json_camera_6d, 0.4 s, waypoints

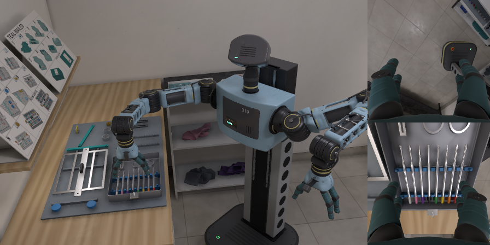R -212 197 1436, 6 86 51, 99 -9 4, 112, tips 19 -66 131, 19 66 131, -19 66 131, -19 -66 131. L 439 267 1192, 6 85 51, -67 -34 65, 112, tips 19 66 131, 19 -66 131, -19 -66 131, -19 66 131. Base. Camera 980, -6 -86 -51
{"right": {"position": [-0.212, 0.197, 1.436], "rotation": [-0.083, -0.509, 0.857, 0.995, -0.094, 0.041], "gripper": 0.112, "thumb": [0.019, -0.066, 0.131], "index": [0.019, 0.066, 0.131], "middle": [-0.019, 0.066, 0.131], "ring": [-0.019, -0.066, 0.131]}, "left": {"position": [0.439, 0.267, 1.192], "rotation": [-0.737, 0.388, -0.553, -0.673, -0.345, 0.655], "gripper": 0.112, "thumb": [0.019, 0.066, 0.131], "index": [0.019, -0.066, 0.131], "middle": [-0.019, -0.066, 0.131], "ring": [-0.019, 0.066, 0.131]}, "base": [0.000, 0.000, 0.000]}

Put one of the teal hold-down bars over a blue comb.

{"right": {"position": [-0.214, 0.198, 1.437], "rotation": [-0.091, -0.509, 0.856, 0.993, -0.105, 0.044], "gripper": 0.112, "thumb": [0.019, -0.066, 0.131], "index": [0.019, 0.066, 0.131], "middle": [-0.019, 0.066, 0.131], "ring": [-0.019, -0.066, 0.131]}, "left": {"position": [0.438, 0.268, 1.191], "rotation": [-0.737, 0.389, -0.553, -0.673, -0.343, 0.655], "gripper": 0.112, "thumb": [0.019, 0.066, 0.131], "index": [0.019, -0.066, 0.131], "middle": [-0.019, -0.066, 0.131], "ring": [-0.019, 0.066, 0.131]}, "base": [0.056, -0.022, 0.006]}
